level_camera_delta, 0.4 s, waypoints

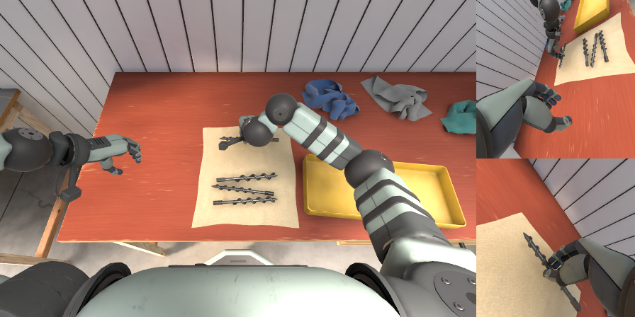R 21 608 396, -1 100 1, -11 -1 99, 11, tips 12 27 105, 17 51 105, 3 50 105, -10 48 102. L -265 494 244, 0 100 1, -71 1 -70, 35, tips 13 -15 104, 18 -63 106, 3 -63 105, -10 -63 103. Base. Head 0 62. Camera 1514, 0 88 47, 100 0 0

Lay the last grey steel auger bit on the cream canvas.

R514507435498497500489t500509497i500494498m500497499r499499499 L500500500500500500499t500500500i500500500m500500501r500500500 B500500500 E501499
